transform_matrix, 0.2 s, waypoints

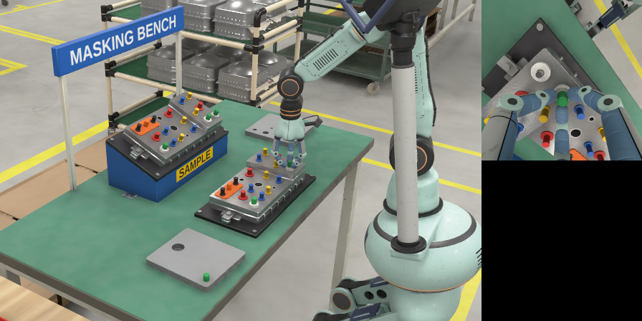R 291 84 97, -4 -4 -100, -33 95 -2, 17, tips 0 -16 146, 16 8 147, -13 8 146. Base. Camera -379 1573 949, 43 -77 -46, -86 -51 4
matrix: -0.945 -0.326 -0.037 0.291 -0.324 0.945 -0.037 0.084 0.047 -0.023 -0.999 0.097; gripper: 0.017; thumb: 0.000 -0.016 0.146; index: 0.016 0.008 0.147; middle: -0.013 0.008 0.146
base: 0.000 0.000 0.000

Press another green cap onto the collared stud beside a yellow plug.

matrix: -0.945 -0.326 -0.037 0.290 -0.324 0.945 -0.038 0.084 0.047 -0.024 -0.999 0.097; gripper: 0.021; thumb: 0.000 -0.018 0.146; middle: -0.016 0.009 0.146
